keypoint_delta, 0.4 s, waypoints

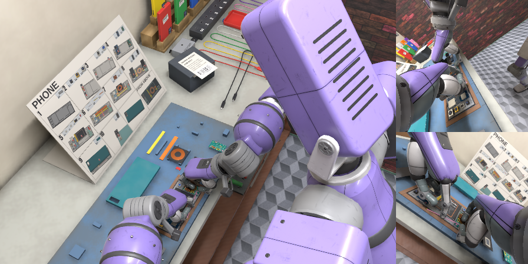R -4 1038 631, -2 100 1, -91 -3 40, 2, tips 17 35 107, 18 60 108, 6 44 74, -10 40 66. L -59 1029 529, -1 100 -2, -47 -2 -88, 0, tips 33 -78 94, 29 -110 121, 5 -40 64, -10 -38 59. Base. Camera 1057, 0 78 63, 100 0 0

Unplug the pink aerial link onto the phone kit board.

R500508500496499502505499498t500500500i500500500m500500500r500500500 L500503501499500497499501497t500499500i500501500m500500500r500500500 B500500500
